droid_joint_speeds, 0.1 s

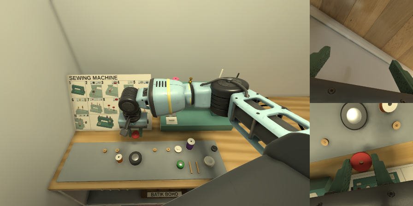R joints 96 21 -93 85 78 -80 86, 511 -82 868, 1 1 -100, 35 93 1, 37. L joints 3 8 0 32 2 -15 90, 46 355 372, 3 12 -99, -100 1 -3, 110. Torso joints 466. Base. Head -22 43. Camera 152 -31 1390, 68 -27 -68, -38 -93 0

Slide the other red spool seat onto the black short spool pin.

[0.18, 0.68, 0.12, 0.46, 0.18, -0.18, -0.26, 0.72, 0.04, 0.00, 0.00, -0.11, 0.00, 0.05, 0.00, 0.00, 0.006, 0.000, 0.000, 0.00, 0.00, 0.00]
